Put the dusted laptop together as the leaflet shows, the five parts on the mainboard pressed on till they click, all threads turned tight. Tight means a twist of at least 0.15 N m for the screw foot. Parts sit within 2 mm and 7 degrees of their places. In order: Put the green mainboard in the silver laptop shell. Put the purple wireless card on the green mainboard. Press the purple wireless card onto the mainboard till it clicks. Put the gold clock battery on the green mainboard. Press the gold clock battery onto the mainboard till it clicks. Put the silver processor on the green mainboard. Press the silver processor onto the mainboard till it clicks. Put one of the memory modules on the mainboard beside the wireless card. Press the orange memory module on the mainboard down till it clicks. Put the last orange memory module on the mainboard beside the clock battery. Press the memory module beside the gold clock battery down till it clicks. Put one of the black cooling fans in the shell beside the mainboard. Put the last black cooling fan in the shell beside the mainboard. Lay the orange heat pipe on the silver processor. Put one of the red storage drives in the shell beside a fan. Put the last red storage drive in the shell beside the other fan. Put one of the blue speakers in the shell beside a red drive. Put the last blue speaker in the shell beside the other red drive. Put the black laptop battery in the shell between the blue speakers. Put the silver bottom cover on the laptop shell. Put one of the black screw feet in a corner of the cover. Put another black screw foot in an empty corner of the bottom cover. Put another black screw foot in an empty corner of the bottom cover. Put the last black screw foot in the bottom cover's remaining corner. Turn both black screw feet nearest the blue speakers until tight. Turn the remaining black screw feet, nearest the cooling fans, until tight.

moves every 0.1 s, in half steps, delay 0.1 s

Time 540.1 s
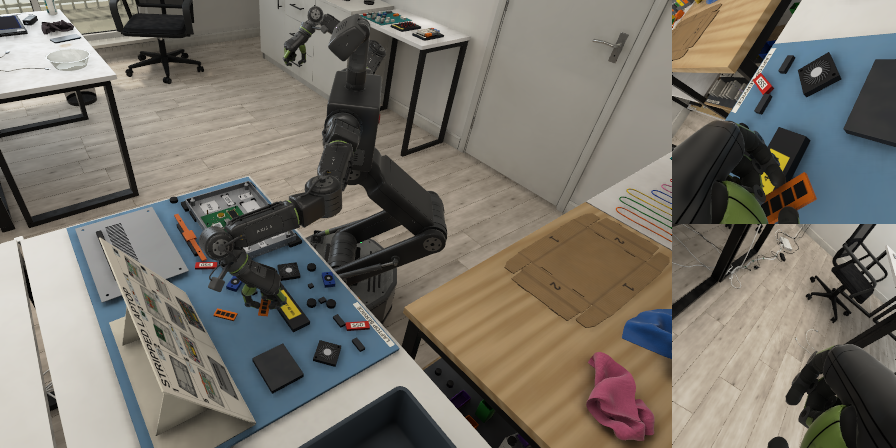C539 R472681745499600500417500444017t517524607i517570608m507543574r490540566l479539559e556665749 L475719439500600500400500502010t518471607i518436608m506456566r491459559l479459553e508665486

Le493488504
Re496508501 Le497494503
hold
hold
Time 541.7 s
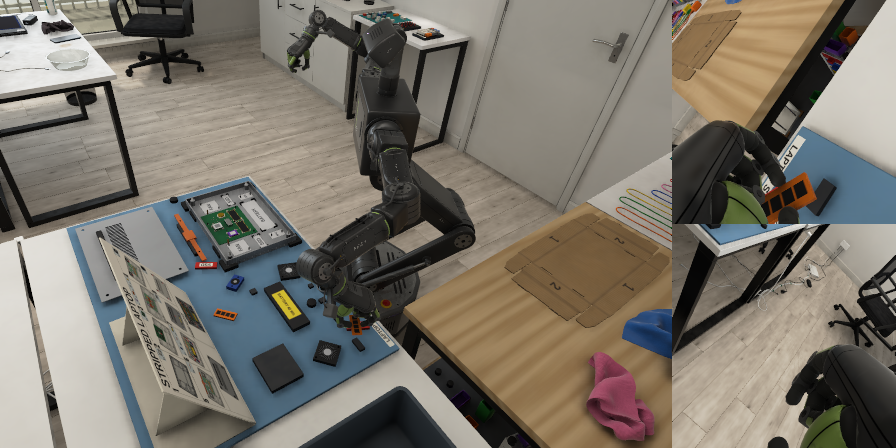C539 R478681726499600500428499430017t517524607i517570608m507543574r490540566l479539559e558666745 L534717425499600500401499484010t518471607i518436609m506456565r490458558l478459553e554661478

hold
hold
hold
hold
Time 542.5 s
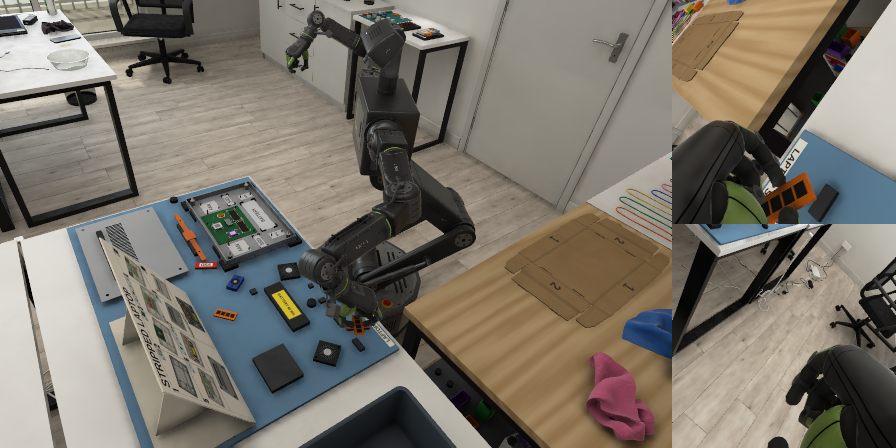C539 R477681726499600500428499430017t517524607i517570608m507543574r490540566l479539559e558666745 L533717425500600500401500484010t518471607i518436609m506456565r490458558l478459553e556661478

L475472526500520500500e510444508
L460474546500534500500e512420516
L446488566500548498500e505416519
L436496579500556498500e499424521
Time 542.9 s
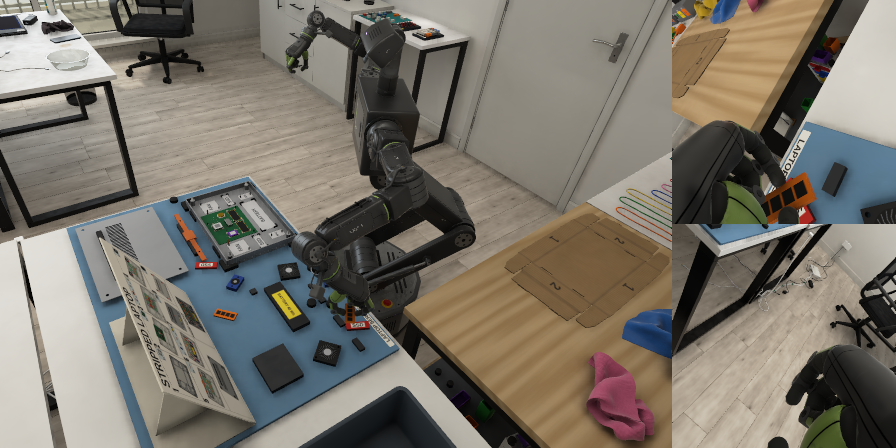C539 R477681726499600500428500430017t517524607i517570608m507543574r490540566l479539559e558666745 L526713432500600500400500504010t518471607i518436609m506456565r490458558l478459553e558651479

L431500582502560500500e500450516
L430500580502562501500e500472510
L430500578502562501500
L430498578500560500500
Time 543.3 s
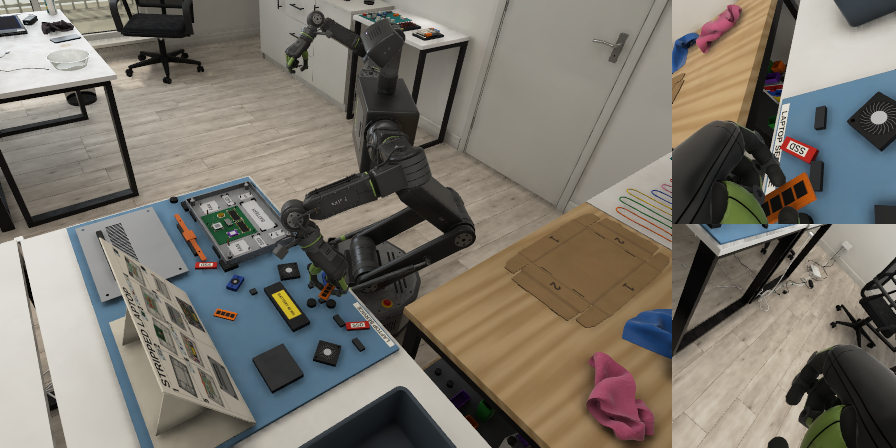C539 R477681726499600500428500430017t517524607i517570608m507543574r490540566l479539559e558666745 L511713452500600500415500552010t518471607i518436609m506456565r490458558l478459553e558639483

L430500580500560500500
L430500580502560500500
L430500580502560500500
L430500580500560500500e466492504
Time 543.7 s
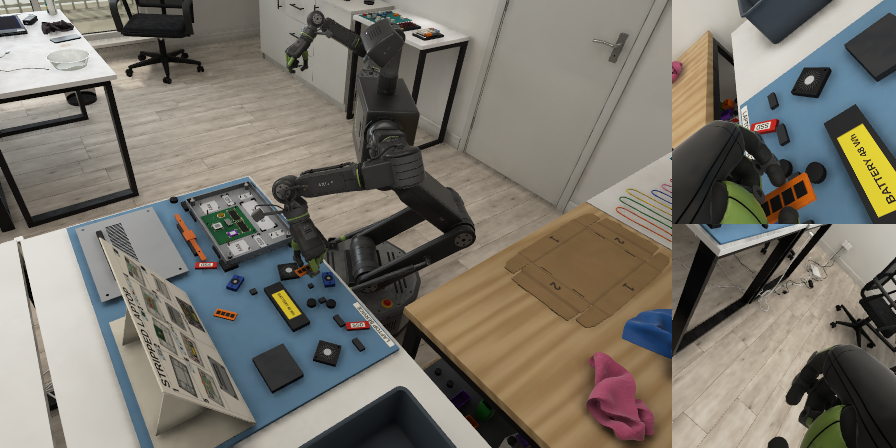C539 R477681726499600500428500430017t517524607i517570608m507543574r490540566l479539559e558666745 L498713467501600500441500581010t518471607i518436609m506456565r490458558l478459553e555639483

L428500578500560502500e461482509
L428500578502562501500e458478514
L430500580502562500500e458486512
L430500580502560500500e456488512
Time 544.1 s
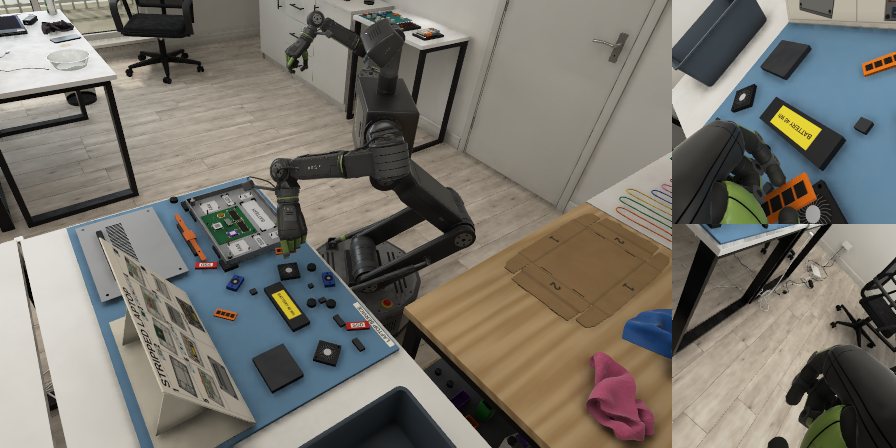C539 R476682726499600500428500430017t517524607i517570608m507543574r490540566l479539559e558666745 L483713485500600500484500599010t518471607i518436609m506456565r490458558l478459553e546636485

L430500578502560501500
L430500578502560501500
L430498578500560502500
L430498578500562500500
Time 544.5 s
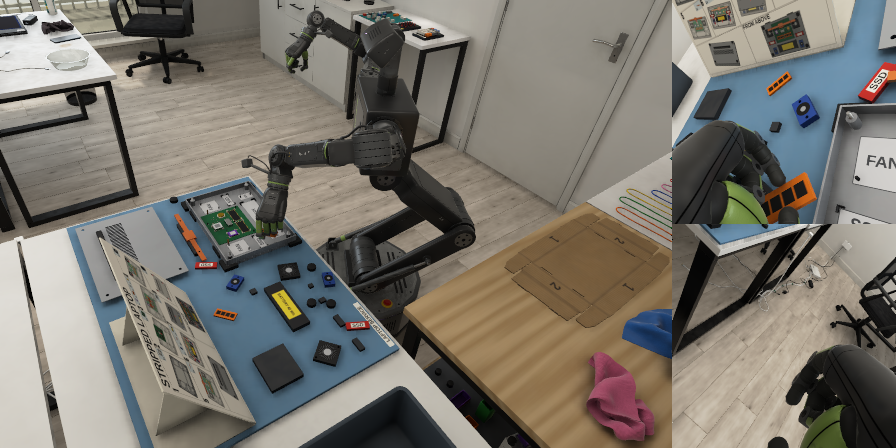C539 R476681726499600500428500430017t517524607i517570608m507543574r490540566l479539559e558667745 L467713504500600500534500594010t518471607i518436609m506456565r490458558l478459553e532631491

L432500578502562500500
L431500576502560501500
L433506573502558501500
L446530558502546501500
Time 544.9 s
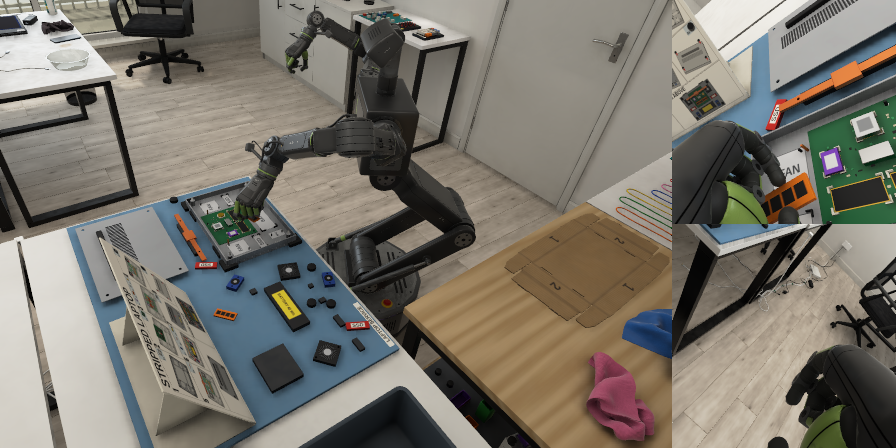C539 R476682726499600500428500430017t517524607i517570608m507543574r490540566l479539559e558667745 L454713520501600500568500573010t518471607i518436609m506456565r490458558l478459553e525629495

L462552540502532501500t500498499i500505497
L477556518500518502500
L490548502
L497528497
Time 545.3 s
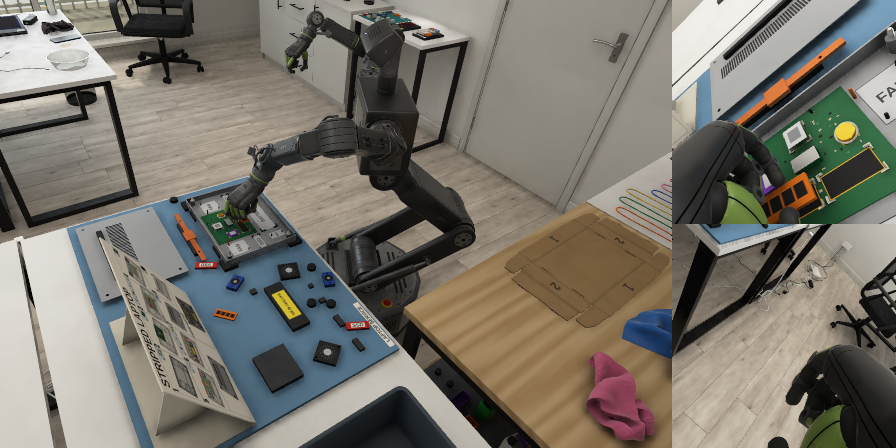C539 R476682726499600500428500430017t517524607i517570608m507543574r490540566l479539559e558667745 L447723528501600500582499557010t518471607i518437608m506456565r490458558l478459553e515632499

hold
hold
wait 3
L501500496
hold
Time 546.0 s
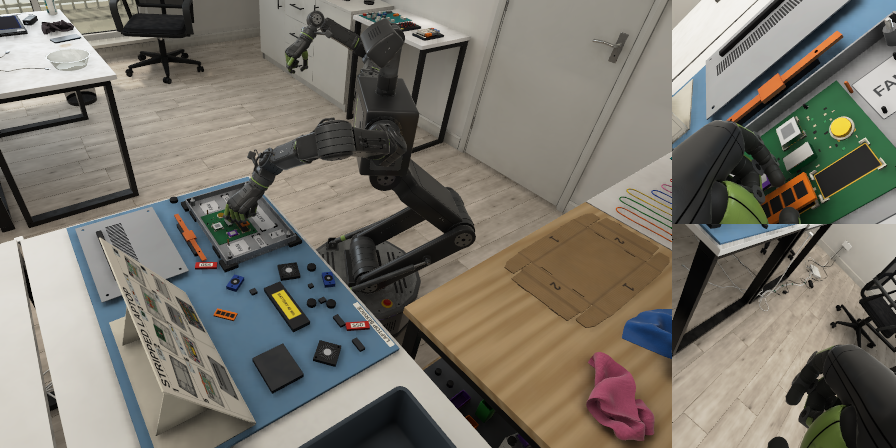C539 R476682726499600500428499430017t517524607i517570608m507543574r490540566l479539559e558667745 L447726527500600500582500558010t518471607i518437608m506456565r490458558l478459553e513633499

hold
hold
L500506498502504500500
L499510496502508500500
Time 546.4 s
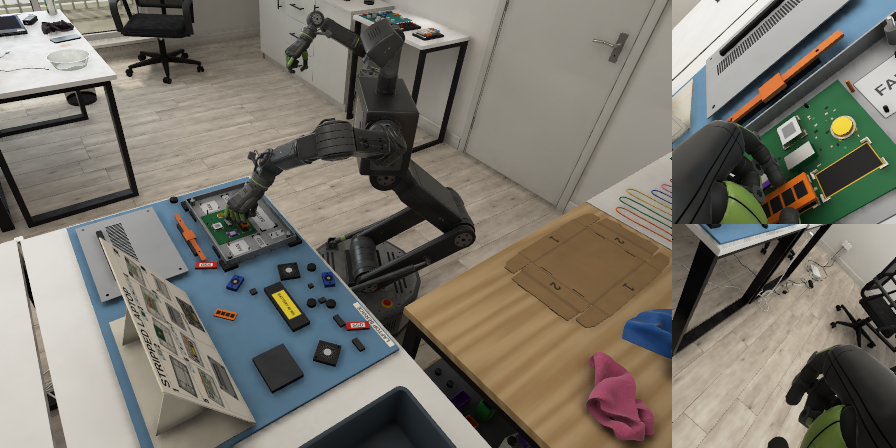C539 R476682726499600500428499430017t517524607i517570608m507543574r490540566l479539559e558667745 L447726527500600500582500557010t518471607i518437608m506456565r490458558l478459553e514634499

L501508496
hold
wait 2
L500500498
L500500498498500500500
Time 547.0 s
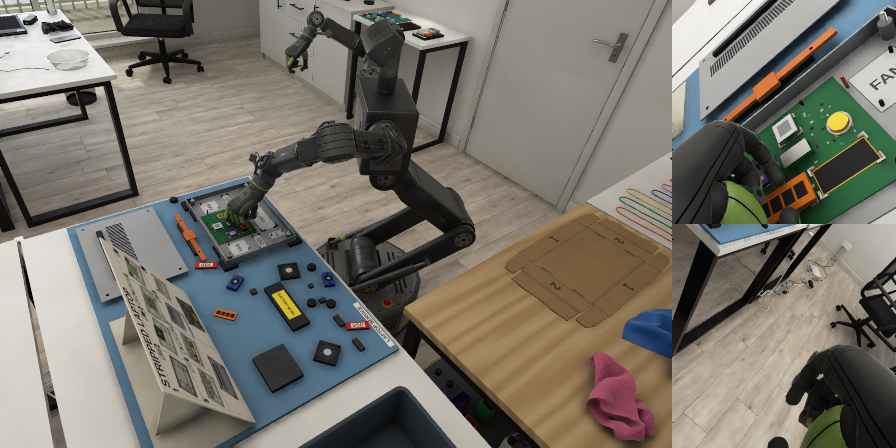C539 R476682726499600500428499430017t517524607i517570608m507543574r490540566l479539559e558667745 L447727527500600501584499555010t518471607i518437608m506456565r490458558l478459553e514635498

hold
hold
hold
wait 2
L500500500502498501500
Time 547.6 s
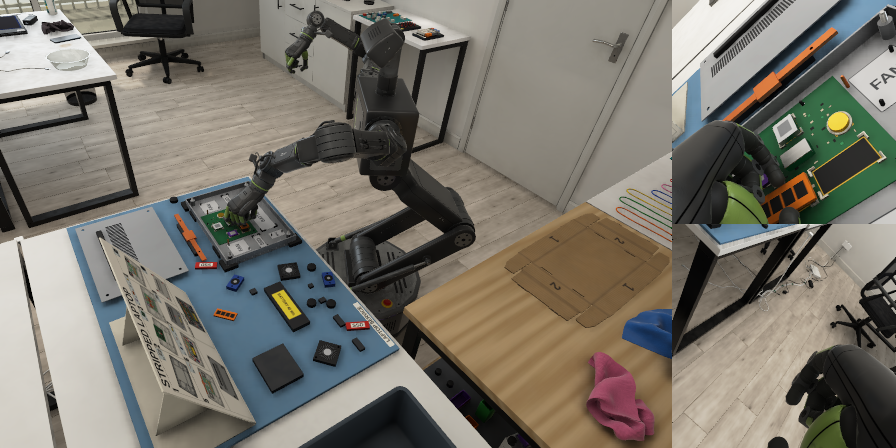C539 R476682726499600500428499430017t517524607i517570608m507543574r490540566l479539559e558667745 L447727527500600500584500555010t518471607i518437608m506456565r490458558l478459553e514635498

hold
L501498498500500500500
hold
hold
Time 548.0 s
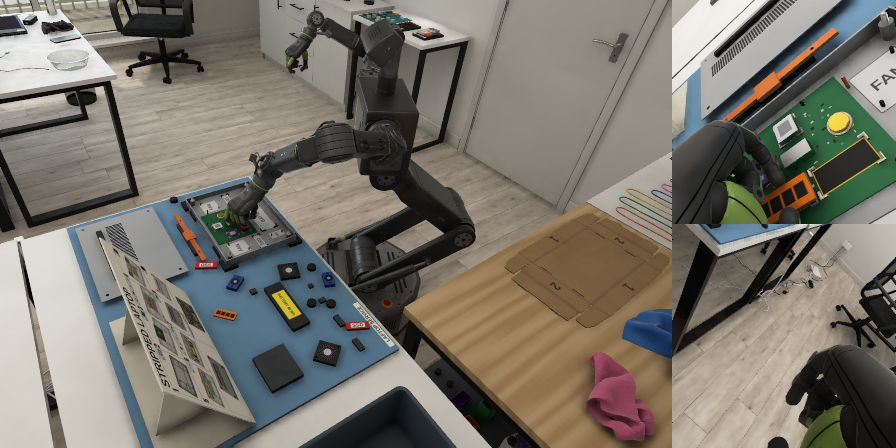C539 R476682726499600500428499430017t517524607i517570608m507543574r490540566l479539559e558667745 L447727527500600500583500555010t518471607i518437608m506456565r490458558l478459553e514635498

L500504498
L500506498
L500508498
L500508500
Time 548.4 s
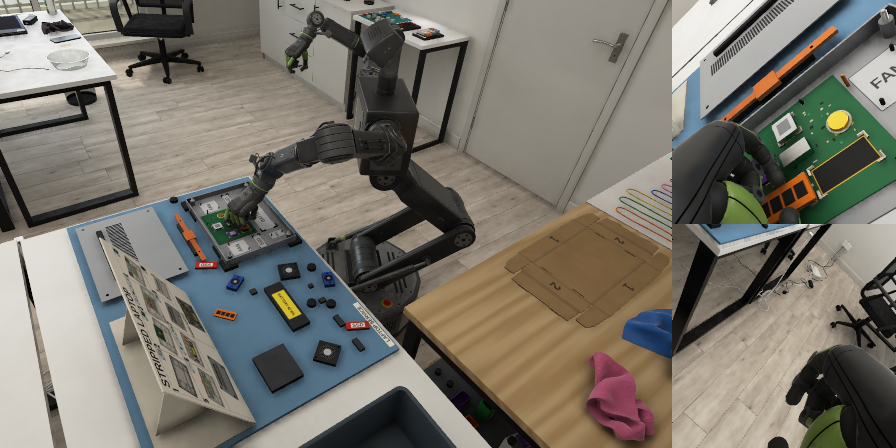C539 R476682726499600500428499430017t517524607i517570608m507543574r490540566l479539559e558667745 L447728527500600500583500555010t518471607i518437608m506456565r490458558l478459553e514635498

L500506500
hold
hold
L500496498
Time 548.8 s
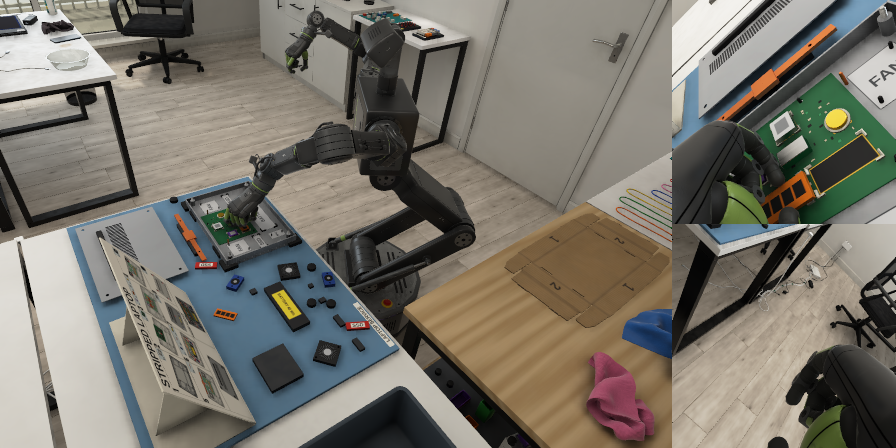C539 R476682726499600500428499430017t517524607i517570608m507543574r490540566l479539559e558667745 L447729527500600500583500555010t518471607i518436608m506456565r490458558l478459553e513636498

L500490498
hold
hold
hold
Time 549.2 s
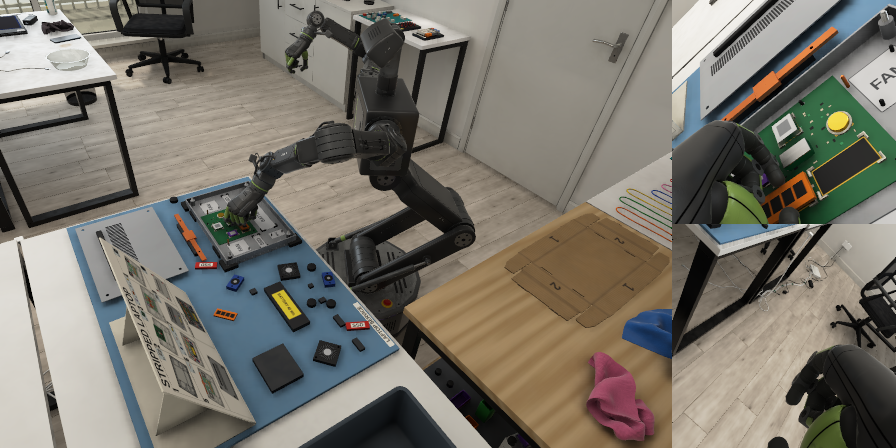C539 R476682726499600500428499430017t517524607i517570608m507543574r490540566l479539559e558667745 L447728527500600500583500555010t518471607i518437608m506456565r490458558l478459553e513635498

L502504500
L502508500500500498500
L501506498
hold
hold
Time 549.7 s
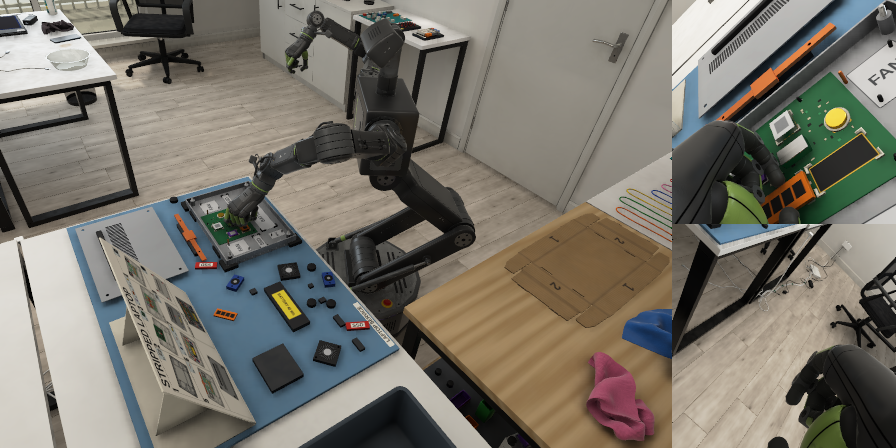C539 R476682726499600500428499430017t517524607i517570608m507543574r490540566l479539559e558667745 L447729527501600500583499555010t518471607i518437608m506456565r490458558l478459553e513635498

L500494498
L500490498
L500492500
L502496500t499497498i501504499
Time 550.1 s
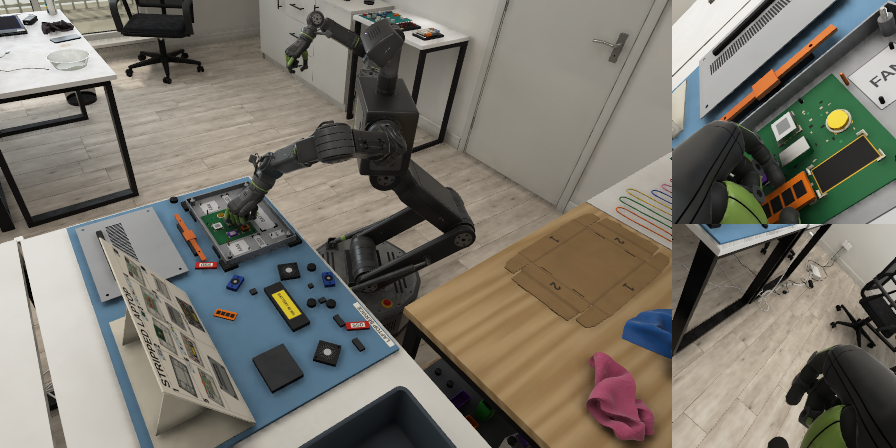C539 R476682726499600500428499430017t517524607i517570608m507543574r490540566l479539559e558667745 L447728527501600500583499555010t518471607i518437608m506456565r490458558l478459553e513635498

hold
hold
L499502496
L497504497500500502500
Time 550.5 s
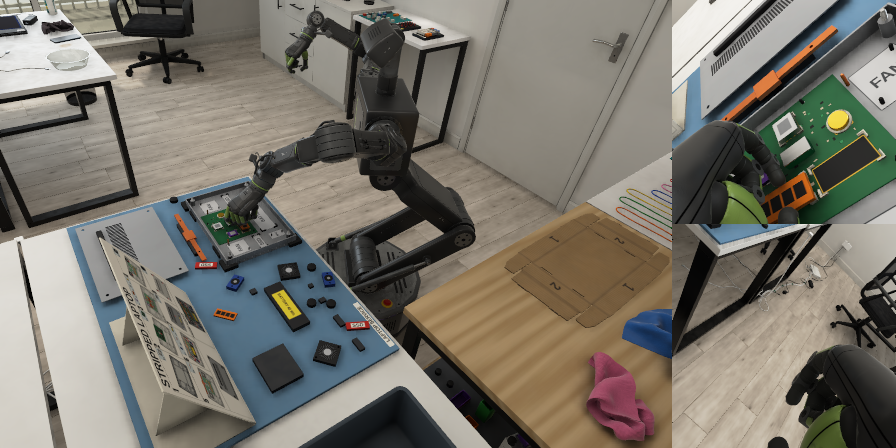C539 R476682726499600500428499430017t517524607i517570608m507543574r490540566l479539559e558667745 L448727527501600500583499555010t517471607i518436608m506456565r490458558l478459553e514635498

L500508498
L500508498
hold
hold
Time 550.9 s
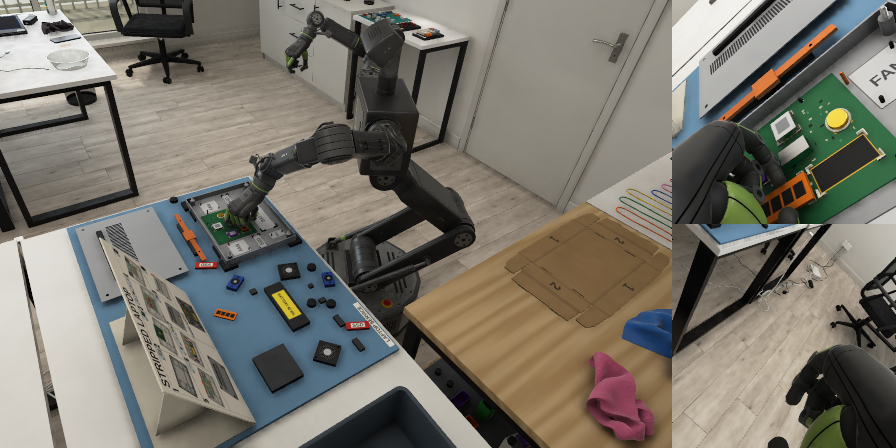C539 R476682726499600500428499430017t517524607i517570608m507543574r490540566l479539559e558667745 L447729527500600500583500555010t517471607i518436608m506456565r490458558l478459553e513636498

Lt500498499i500504499
Lt500499500i500501500
Lt500501500i500499500
Lt500504500i500497500
hold
Lt500501500i500497500m500500502r500500502l500500502
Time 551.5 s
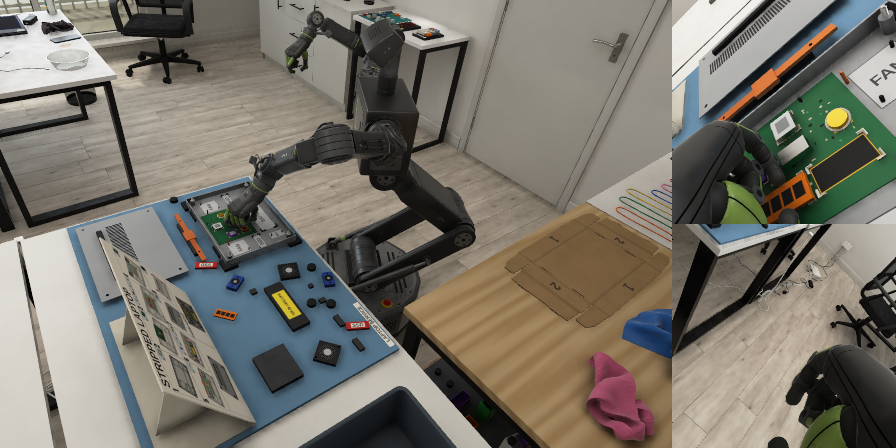C539 R476682726499600500428499430017t517524607i517570608m507543574r490540566l479539559e558667745 L447729527500600500583500555013t517473607i518435608m506456565r490458558l478459553e513636498

L500498500m500501505r500501504l501502503
L500492500m500500506l501502503
L500484500i499500499m500500506r500500504l501501503
Lm500500504r500499503l500501502
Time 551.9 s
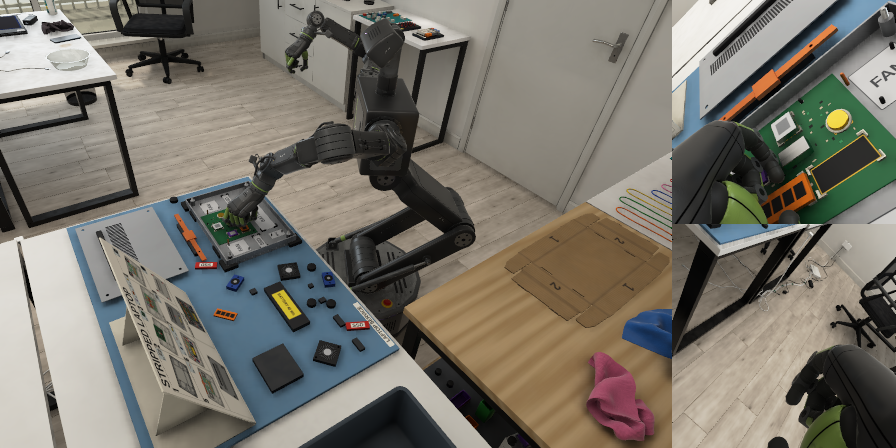C539 R476682726499600500428499430017t517524607i517570608m507543574r490540566l479539559e558667745 L447728527500600500583500555014t517473607i518433608m506456570r490459562l479461556e513635498

Lr500500502l500500502
Lr500500502l500500502
Lm500500501
Lt500495499i500505500r500501502l500500502
hold
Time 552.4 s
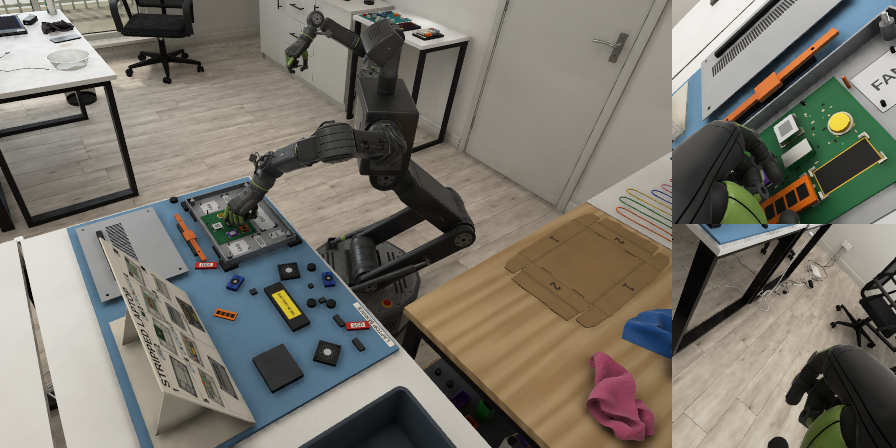C539 R476682726499600500428499430017t517524607i517570608m507543574r490540566l479539559e558667745 L447727527500600500583500555014t517473607i517433608m506457574r490459565l479461559e514635498

Lt500496500
Li501505500
Lt500499500i500505500
Lt500498500i500505500
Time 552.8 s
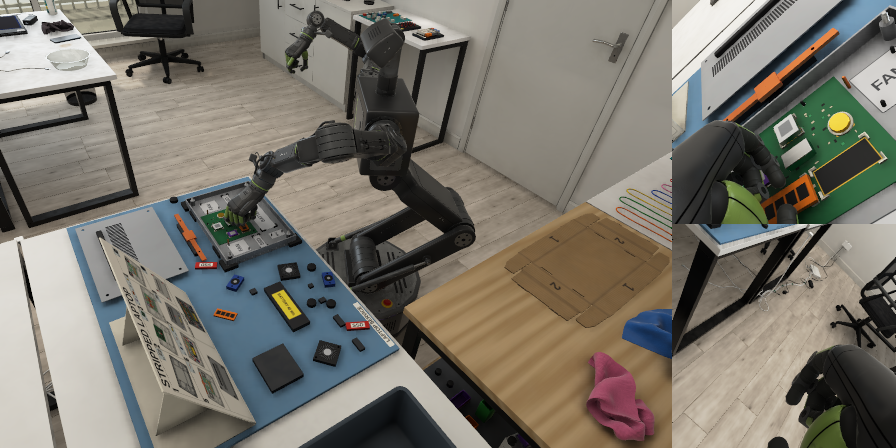C539 R476682726499600500428499430017t517524607i517570608m507543574r490540566l479539559e558667745 L447727527500600500583500555006t517468607i518439608m506457574r490460566l478461560e514635498

Lt500497500i500505500
Lt501497500i501505500
Lt501497500i501505500
Lt500497500i501505500
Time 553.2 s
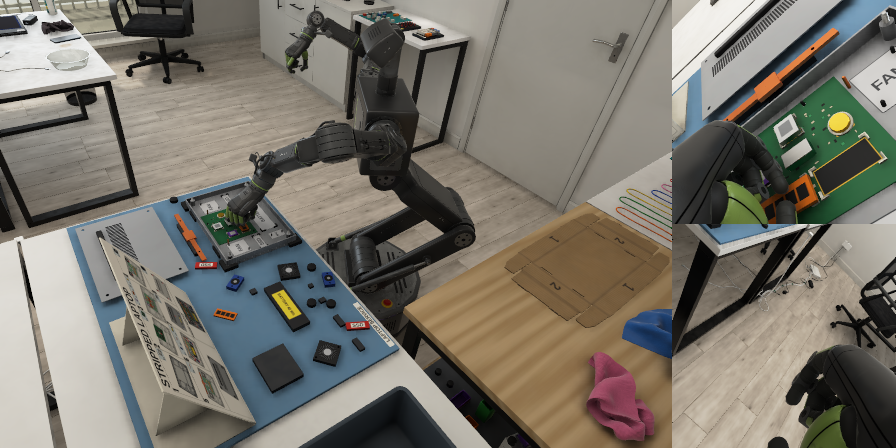C539 R476682726499600500428499430017t517524607i517570608m507543574r490540566l479539559e558667745 L447727527500600500583500555000t518465607i519444608m506457574r490460566l478461560e514635498

Lt500497500
Lt500497500
L501500498t500497500
L503504497500502500500t500496500
